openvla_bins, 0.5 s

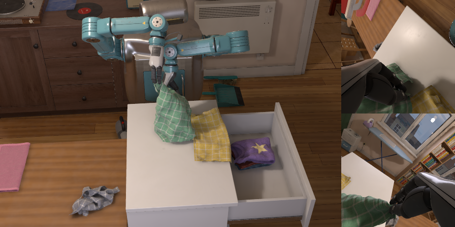R -50 -134 1877, 0 82 58, -18 57 -80, 0, tips 14 38 125, 22 51 126, 5 50 126. L 30 -57 2043, 59 75 31, 79 -61 -3, 0, tips 15 -38 125, 22 -51 126, 4 -48 126. Base. Camera 1600, -2 -76 -65

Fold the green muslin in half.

110 133 124 120 105 108 0 128 128 128 128 128 128 128 128 128 137 121 114 128 181 150 0 128 128 128 128 128 128 128 128 128 128 128 128
